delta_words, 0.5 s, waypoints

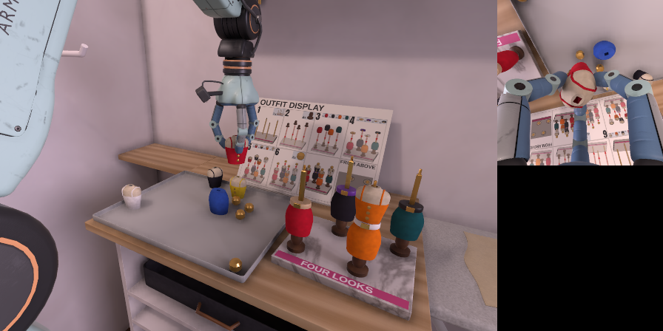R -23 179 607, 0 100 -1, -25 1 97, 36, tips 0 -26 146, 22 13 146, -23 13 146. Base. Camera 385, 1 36 93, 100 -3 0

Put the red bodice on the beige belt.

R right 84 up 48 near 75 tipnear 1 cw 38 tipright 1 close 15t500513495i484490493m516490493 B500500500
